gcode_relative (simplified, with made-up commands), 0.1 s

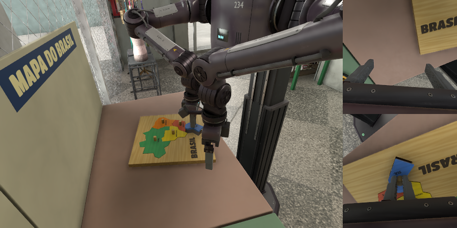R 253 -61 878, 0 0 -100, 68 74 0, 11. L 330 178 942, 0 0 -100, -72 -69 0, 110. Base. Camera 614 534 1382, -34 -77 -54, -89 45 -9

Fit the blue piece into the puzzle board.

T1 G91 G1 X0.0 Y0.1 Z-3.0 A0.0 B0.0 C0.0 S0.0
